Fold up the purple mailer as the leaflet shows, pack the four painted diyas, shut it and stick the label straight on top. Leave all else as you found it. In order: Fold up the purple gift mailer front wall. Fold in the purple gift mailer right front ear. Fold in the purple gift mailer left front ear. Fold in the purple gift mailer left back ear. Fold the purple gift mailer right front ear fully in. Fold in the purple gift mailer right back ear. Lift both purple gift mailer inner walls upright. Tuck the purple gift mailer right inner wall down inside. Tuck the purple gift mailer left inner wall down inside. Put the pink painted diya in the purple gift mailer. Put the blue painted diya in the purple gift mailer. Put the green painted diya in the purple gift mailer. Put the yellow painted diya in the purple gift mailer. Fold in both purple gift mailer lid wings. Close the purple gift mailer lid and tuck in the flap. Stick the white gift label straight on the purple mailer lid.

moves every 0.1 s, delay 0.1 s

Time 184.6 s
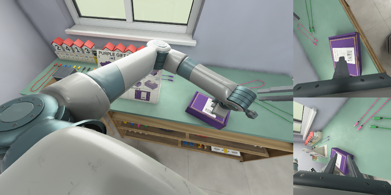C555 R644617337437567540557574464040e655568231 L594638334522590537450543425000e508570353 E531554

L517510524475501515500
L515515522481501511500
L510519517489501506500
L504519509
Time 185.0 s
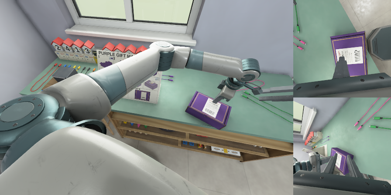C555 R644617337437567540556574464040e654568231 L601642342505600509444510418000e512569350 E531554

L500514503
hold
L497499498
L494494494
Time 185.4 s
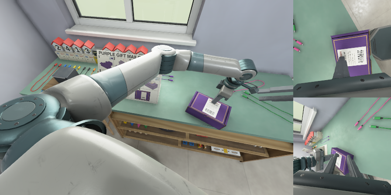C555 R644617337437567540557574465040e655568231 L602645344504600506443507418000e514572348 E531554

L487492485
L480492474
L480500473
L485508481
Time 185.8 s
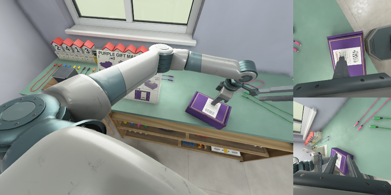C555 R644617337437567540556575464040e654568231 L597643338505600507443508418000e511572350 E531554

L493510491
hold
L497498496
L495492493
